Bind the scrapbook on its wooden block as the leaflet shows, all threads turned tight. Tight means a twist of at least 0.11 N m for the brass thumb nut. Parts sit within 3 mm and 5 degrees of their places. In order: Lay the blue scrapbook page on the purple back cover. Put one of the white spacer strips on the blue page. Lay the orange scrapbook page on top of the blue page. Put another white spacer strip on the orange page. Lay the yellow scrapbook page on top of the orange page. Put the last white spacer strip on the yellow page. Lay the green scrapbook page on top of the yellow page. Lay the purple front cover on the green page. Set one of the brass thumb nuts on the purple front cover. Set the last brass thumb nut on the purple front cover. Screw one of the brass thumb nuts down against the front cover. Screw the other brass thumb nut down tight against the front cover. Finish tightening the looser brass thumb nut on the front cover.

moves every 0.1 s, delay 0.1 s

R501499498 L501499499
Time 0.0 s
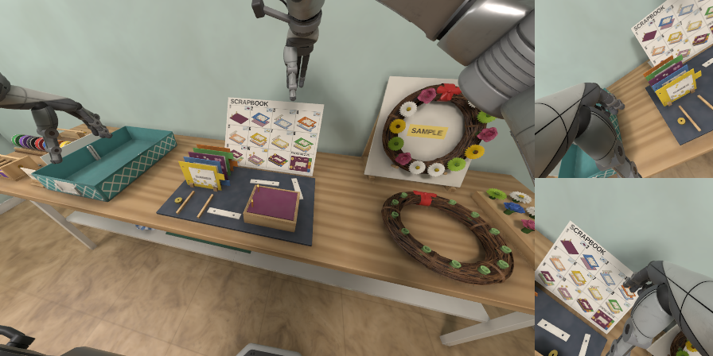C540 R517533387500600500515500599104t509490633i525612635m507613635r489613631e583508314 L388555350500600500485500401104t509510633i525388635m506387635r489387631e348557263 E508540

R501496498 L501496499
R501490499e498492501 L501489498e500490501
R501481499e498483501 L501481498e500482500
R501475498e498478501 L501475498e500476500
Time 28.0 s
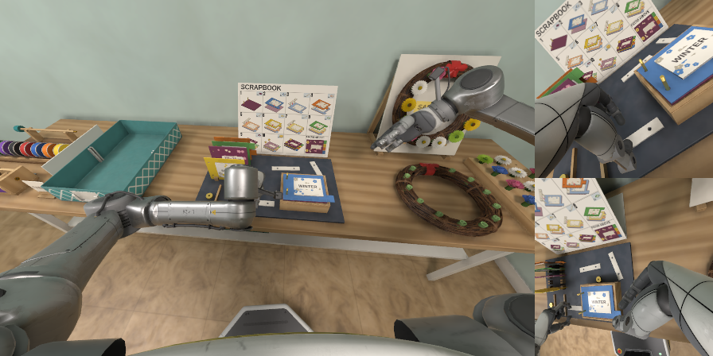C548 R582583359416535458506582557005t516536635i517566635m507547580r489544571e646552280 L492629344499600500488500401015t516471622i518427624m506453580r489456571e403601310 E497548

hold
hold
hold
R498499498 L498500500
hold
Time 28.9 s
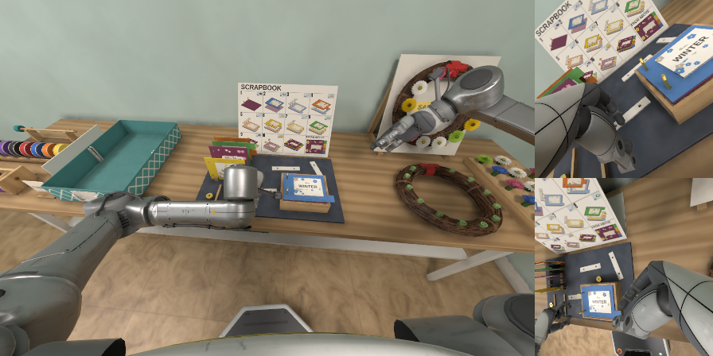C548 R582583358416535458506582557005t516536635i517566635m507547580r489544571e646552280 L492629344499600500488500401015t516471622i518427624m506453580r489456571e403601310 E497548

R525499497 L500472500
R539499495 L507458503500503500500
R547499494 L516453508500508500500
R539499495 L530467517500517500500e516472522
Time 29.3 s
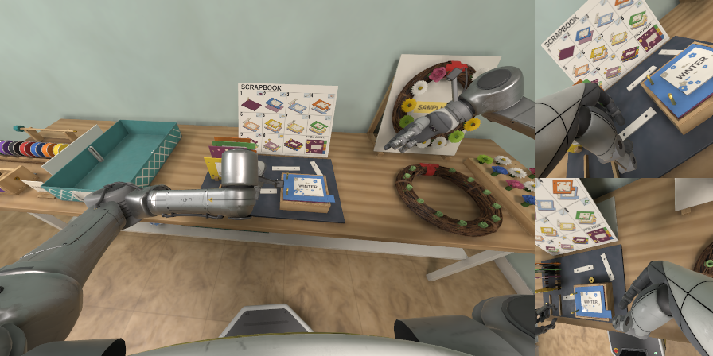C548 R595583357416535458506582557005t516536635i517566635m507547580r489544571e647551278 L494616346500600500485500401015t516471622i518427624m506453580r489456571e405596314 E497548

R525499496 L541486525500524500500e518476519
R511499498 L546496529500527500500
L548499529500528499500
L548499529501528498500
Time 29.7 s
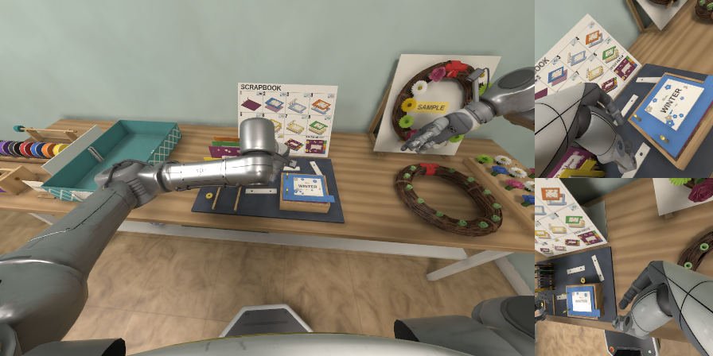C548 R605583356416535458506582557005t516536635i517566635m507547580r489544571e648550275 L512610356498600499452499412015t516471622i518427624m506453580r489456571e414585322 E497548

L548500530501528498500
L549500530501528498500
L549500529501527498500
L549500529501527499500
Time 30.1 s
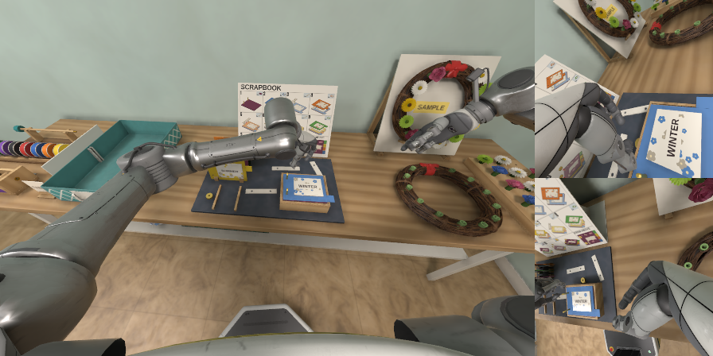C548 R605583356417535458506582557005t516536635i517566635m507547580r489544571e648550275 L533610369499600499420499440015t516471622i518427624m506453580r489456571e428578328 E497548

L546502529501526499500
L537513523501521498500
L526525516501515498500
L512532508501508499500
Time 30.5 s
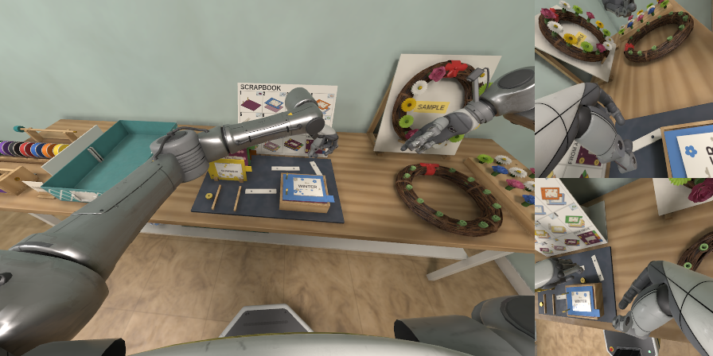C548 R604583356416535458506582557005t516536635i517566635m507547580r489544571e647550275 L551614380499600499405499470015t516471622i518427624m506453580r489456571e449570331 E497548

L503533502
L498530500
L499523499501500499500
L499512499
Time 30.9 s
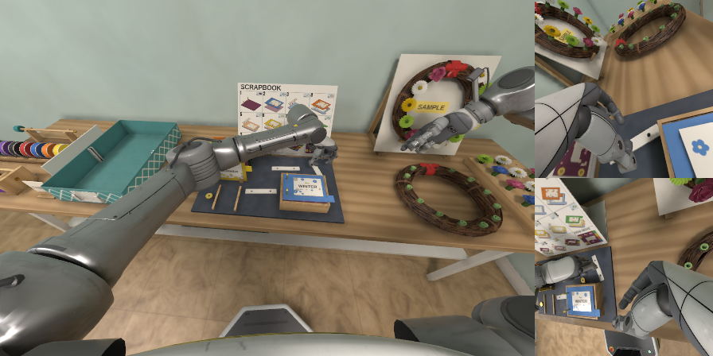C548 R604583356417535458506582557005t516536635i517566635m507547580r489544571e647550275 L554627382500600500403500475015t516471622i518427624m506453580r489456571e456575328 E497548

hold
hold
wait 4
L498499498
hold
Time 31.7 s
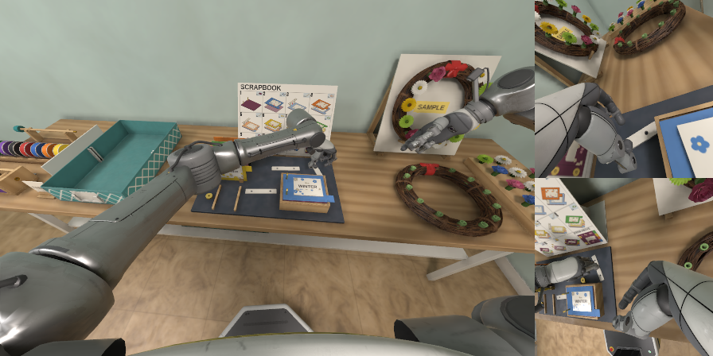C548 R604583356416535458506582557005t516536635i517566635m507547580r489544571e647550275 L554629382500600500403500475015t516471622i518427624m506453580r489456571e456577328 E497548

hold
hold
L499510502500501500500
L500520505500502500500
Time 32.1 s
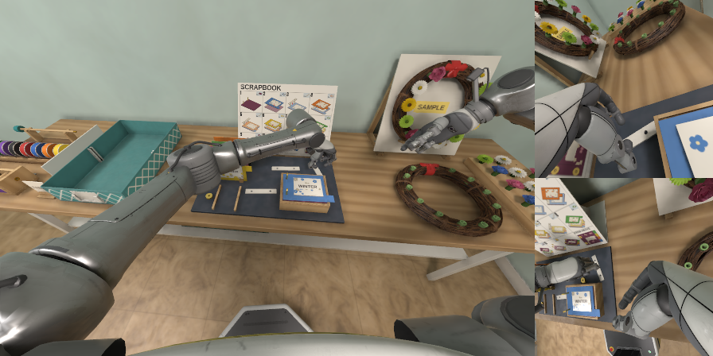C548 R604583356416535458506582557005t516536635i517566635m507547580r489544571e647550275 L554629382500600500403500475015t516471622i518427624m506453580r489456571e456577328 E497548

L500521503500502500500
L500516500
L499508498
hold
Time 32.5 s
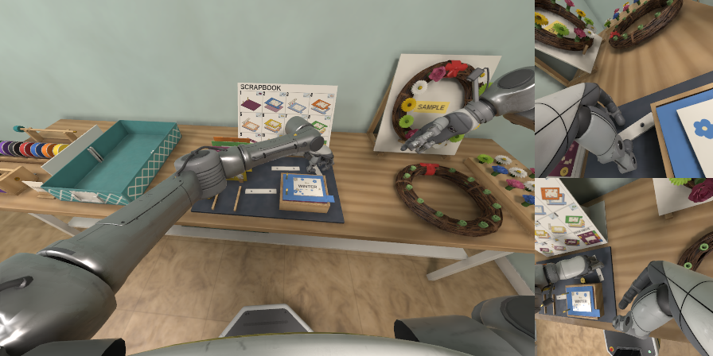C548 R604583356416535458506582557005t516536635i517566635m507547580r489544571e647550275 L554637383500600500403500477015t516471622i518427624m506453580r489456571e459580326 E497548

L498499499
hold
Lt500499500i500502500
Lt501495500i500505500
Li500505500
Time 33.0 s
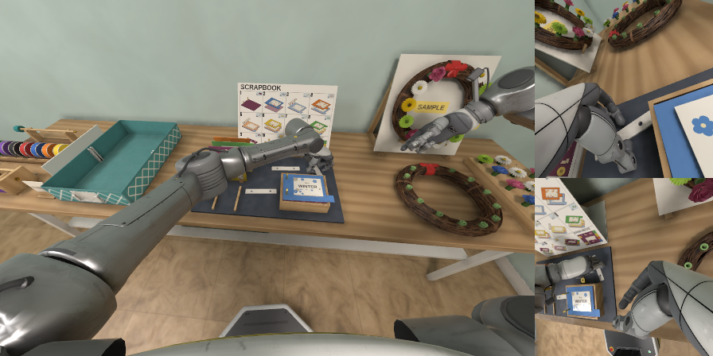C548 R604583356416535458506582557005t516536635i517566635m507547580r489544571e647550275 L554638383500600500403500477014t516471622i518428624m506453580r489456571e460581326 E497548

Lt501495500i501506500
Lt501496500i501506500
Lt501496501i501506500
Lt500499500i500502499
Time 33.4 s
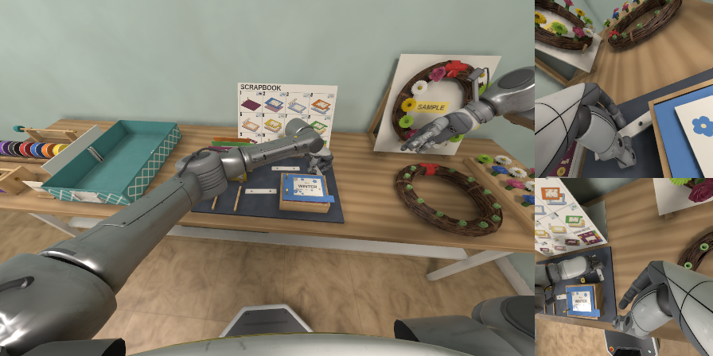C548 R604583356416535458506582557005t516536635i517566635m507547580r489544571e647550275 L554638383500600500403500477007t517466622i519433624m507453580r489456571e460581326 E497548

Lt500495498i500504497m500500498r500500499
L499501498i500505497m500500497r500500497
Lt501493498i501506498m500500496
Li501507498m500500496r500500497
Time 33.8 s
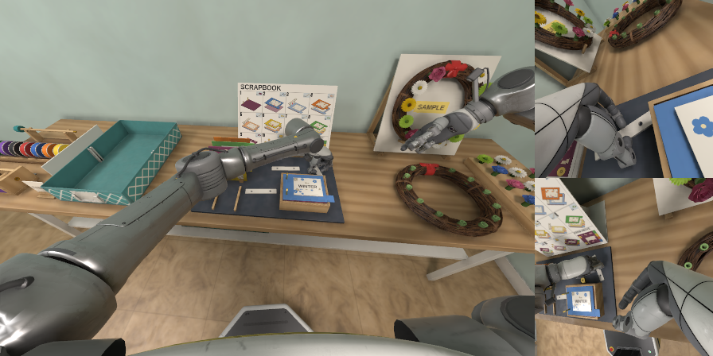C548 R604583356416535458506582557005t516536635i517566635m507547580r489544571e647550275 L554638383500600500403500477006t517466622i518434624m507453578r489456569e460581326 E497548

Lt501492498m500500497r500500497
Lt501491497i501508497m500500497r500500497
Lt501490497i501509497m500500497r500500497
hold
